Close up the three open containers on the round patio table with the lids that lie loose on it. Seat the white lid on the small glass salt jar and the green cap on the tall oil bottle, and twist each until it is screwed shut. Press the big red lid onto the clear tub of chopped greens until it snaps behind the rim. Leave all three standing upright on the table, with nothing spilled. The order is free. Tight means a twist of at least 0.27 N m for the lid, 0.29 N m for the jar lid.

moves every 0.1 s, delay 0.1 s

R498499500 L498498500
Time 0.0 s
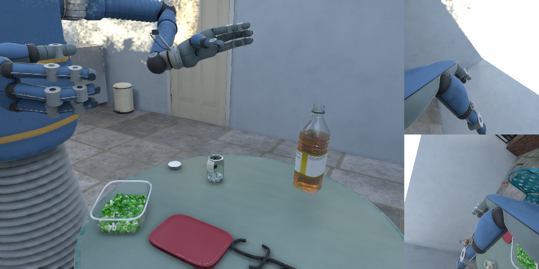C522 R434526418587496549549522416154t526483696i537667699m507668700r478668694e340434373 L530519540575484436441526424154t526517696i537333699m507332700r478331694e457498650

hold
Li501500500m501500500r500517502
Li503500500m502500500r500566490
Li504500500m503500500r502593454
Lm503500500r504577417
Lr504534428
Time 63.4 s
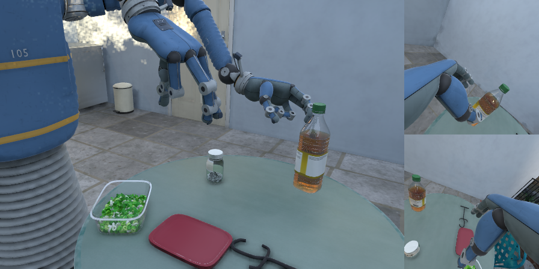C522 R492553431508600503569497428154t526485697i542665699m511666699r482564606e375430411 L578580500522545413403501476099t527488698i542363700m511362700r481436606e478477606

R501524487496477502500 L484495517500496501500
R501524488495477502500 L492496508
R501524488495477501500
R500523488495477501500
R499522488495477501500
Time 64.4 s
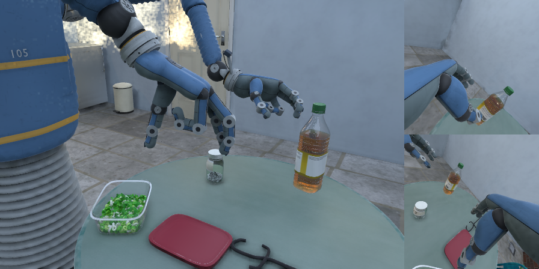C522 R493573421501600491599498488154t526484697i542665699m511666699r482564606e374443396 L572579507528546415405500469099t527488698i542363700m511362700r481436606e477471609

R499522488495477499500
R498523488495477499500e504528487
R499522488495477498500e503534483
R498523488495477498500e499541476
R499524488495478497500e494553468
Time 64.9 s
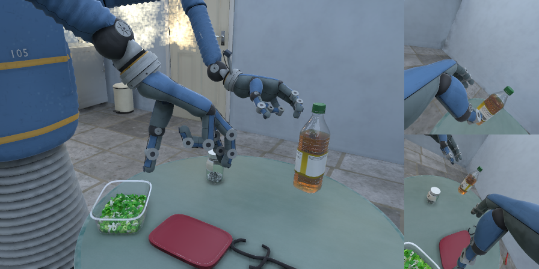C522 R494583416505599485597499523154t526484697i542665699m511666699r482564606e374451391 L572579507528546415405500469099t527488698i542363700m511362700r481436606e477471609

R498525487495478497500
R498527486495478496500
R498529485496477496500
R498531485496477496500
R498533484496477496500
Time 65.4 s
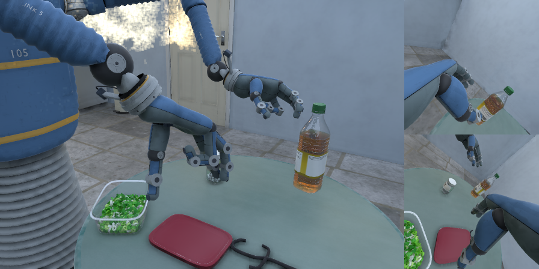C522 R494594410513597480584500554154t526484697i542665699m511666699r482564606e369472378 L572579507528546415405500469099t527488698i542363700m511362700r481436606e477471609

R498535485497477495500
R497536486497478494500
R497535488497480495500
R497528492498484495500
R498520496498489497500
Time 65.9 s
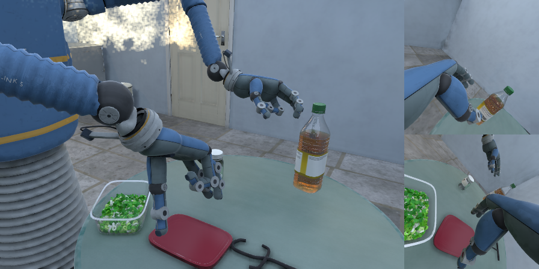C522 R494609404525595481562499579154t526484697i542665699m511666699r482564606e363501371 L572579507528546415405500469099t527488698i542363700m511362700r481436606e477471609

R498510498499494498500
hold
R499499500
hold
hold
hold
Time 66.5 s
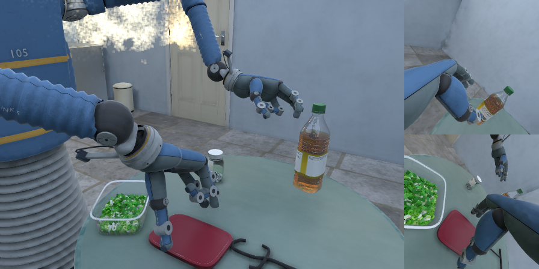C522 R495614403529594482553499585154t526484697i542665699m511666699r482564606e362509371 L572579507528546415405500469099t527488698i542363700m511362700r481436606e477471609

hold
hold
R499498501
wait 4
Ri498501500m500496500
Ri494501499m498470495
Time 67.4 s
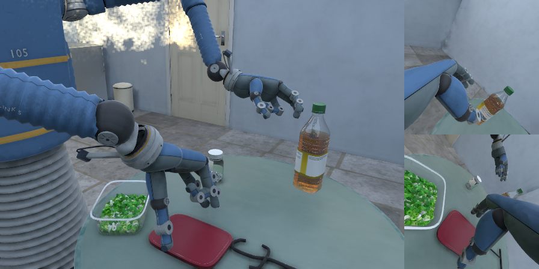C522 R495614404529594482554499584154t526484697i542665699m511666699r482564606e362509372 L572579507528546415405500469099t527488698i542363700m511362700r481436606e477471609

Rt500499500i489502499m497428473
Ri489503498m499415436
Rt500499500i491504498m502442431
Ri496501499m502479453
hold
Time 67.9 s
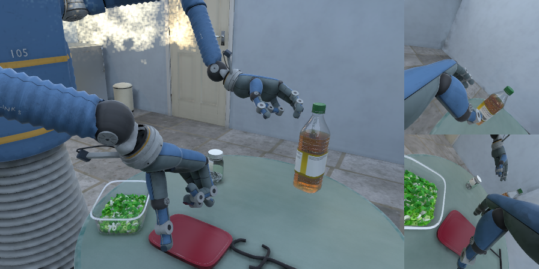C522 R495614403529594482554499584110t526483696i527667697m510571630r482564606e362509372 L572579507528546415405500469099t527488698i542363700m511362700r481436606e477471609

Rm500500495
Rm500500498
hold
R498501500t500507502i499498501
R498508499t500511503i499494502m500500498r500500498e505517508
R499514499t500506502i500498501m500500499r501500500
R499517499t500501500m500500501r500500501
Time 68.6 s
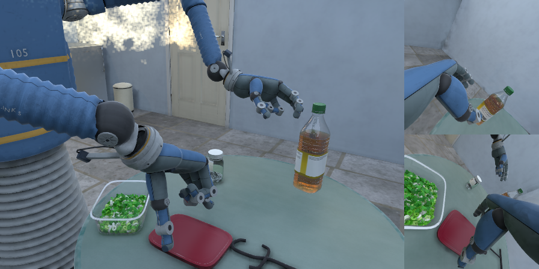C522 R495615403529594482554499584101t526489698i526660700m510570619r482565606e362510372 L572579507528546415405500469099t527488698i542363700m511362700r481436606e477471609

R499515499m500500501r500500501
R499513500
R498512500
R499511501
R498510500
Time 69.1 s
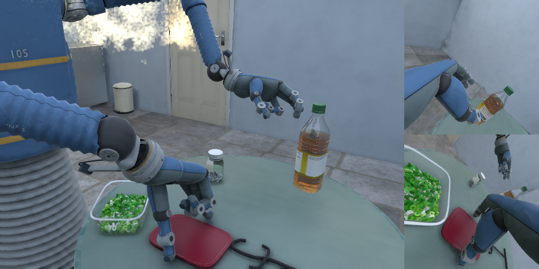C522 R495622403529594483554499584098t526490698i527658700m510570620r482565606e363515374 L572579507528546415405500469099t527488698i542363700m511362700r481436606e477471610

R498506500
Ri500503499
Rt501504501i500499500m500500499r500500499
Rt501508502i500496501m500499495r500500496
Rt501510502i500494501r500500495
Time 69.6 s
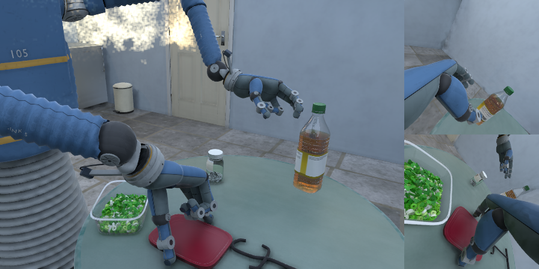C522 R495624403529594482554500584099t526489698i527658700m510570620r482565606e363517375 L572579507528546415405500469099t527488698i542363700m511362700r481436606e477471610

Rt501510502i500496501m500499495r500500495
Rt501509502m500500495r500500495
Rm501500495r500500495
Rm501500495r500501496
Ri500498501m500500495r500501496
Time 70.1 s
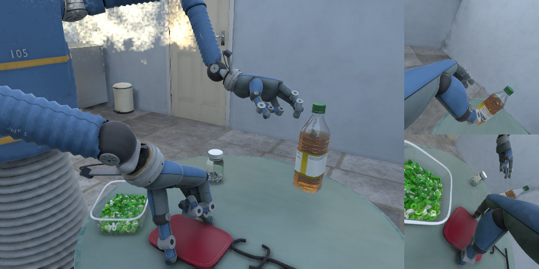C522 R495624403529594482554500584093t525492699i526653701m511569611r482565598e363516374 L572579507528546415405500469099t527488698i542363700m511362700r481436606e477471609

Rm500500495r500501496
Rm500500495r500501496
Ri501495501m500501496r500501497
Rt502508501m500502497r500502498
R498501500
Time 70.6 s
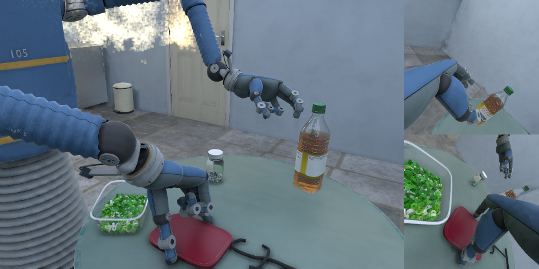C522 R495624403529594482554500584093t525493699i526654701m511570603r482566592e363516374 L572579507528546415405500469099t527488698i542363700m511362700r481436606e477471609

R498497500r499502499
R498492501
R500486502501502499500i500493501m500501499
R502479505500504499500
R507472508500506499500
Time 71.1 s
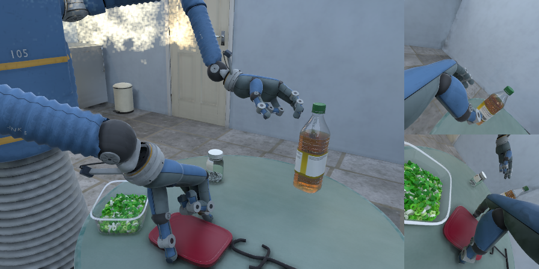C522 R495623403529594482554499584092t526495699i527654701m511572601r481569590e363515374 L572579507528546415405500469099t527488698i542363700m511362700r481436606e477471609

R511467515500508500500t499507501e517477509
R516464521500511500500e522468514
R517463526500513501500e526461519
R513465528500515500500
R507469527499514500500
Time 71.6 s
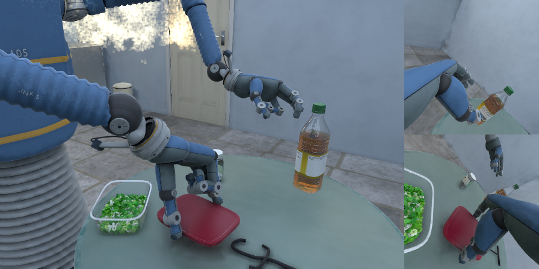C522 R501611409527594479565499576093t526494699i526654701m511572601r481569590e368501375 L572579507528546415405500469099t527488698i542363700m511362700r481436606e477471610

R498476522499513500500
R492482517499511500500e524443533
R487487513500509500500e523445538
R483491510500508501500e519454536
R482494507500507502500e508479517
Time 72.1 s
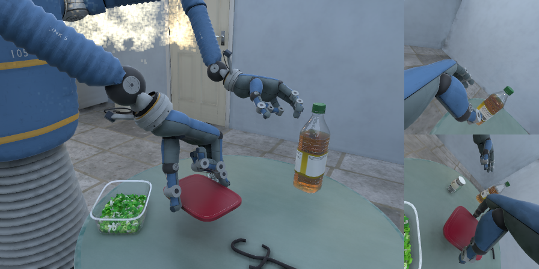C522 R501602417523594474577499563093t526495699i526654701m511572601r481569590e378473387 L572579507528546415405500469099t527488698i542363700m511362700r481436606e477471609

R482496505499507502500e497501496
R483497503500507501500e491516482
R484497502500507499500e491515483
R484496503500506499500e494510489
R483497505500505500500e495510491
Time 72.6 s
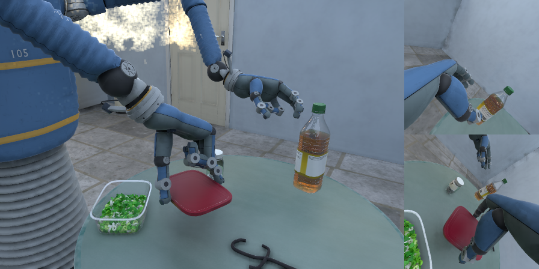C522 R496600418519594472584500555093t526495699i526654701m511572601r481569590e376469386 L572579507528546415405500469099t527488698i542363700m511362700r481436606e477471609

R475497505500508500500e491513486 L499498501
R463497504500511501500
R451497503500514500500t499507501i501493502
R447496502500515500500
R445497503500515501500
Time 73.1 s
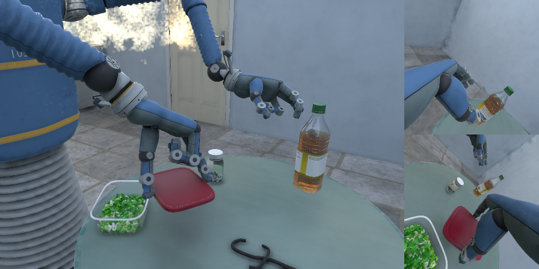C522 R485598420516594469590499543093t526495699i526654701m511572601r481569590e368474376 L572579507528545415405500469099t527488698i542363700m511362700r481436606e477471609

R446497504500515502500
R447498507500515502500
R448498508500516502500
R451500512500516503500
R457501513499517503500
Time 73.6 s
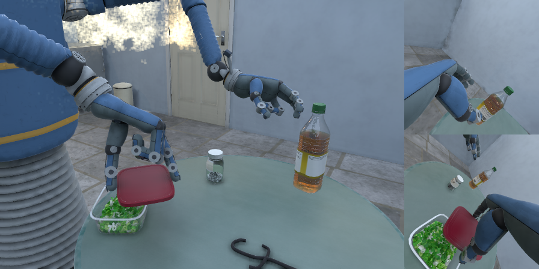C522 R464597422511594467597497522093t525495699i527654701m511572601r481569590e359477368 L572579507528546415405500469099t527488698i542363700m511362700r481436606e477471609

R467508514499515503500e516511511
R478515513499514503500
R487520509499510503500 L499498500
R494519505
R497514502
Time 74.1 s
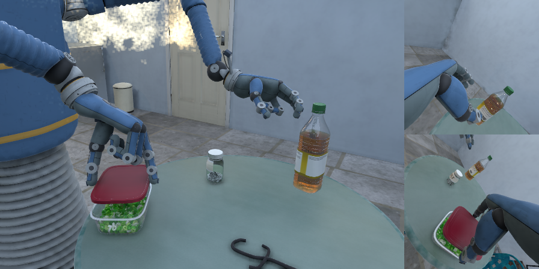C522 R451600428502594466600498501093t525495699i527654701m511572601r481569590e362482370 L572579507528546415405500469099t527488698i542363700m511362700r481436606e477471609

R498507500 L498497500
Rt501507501
hold
hold
hold
hold
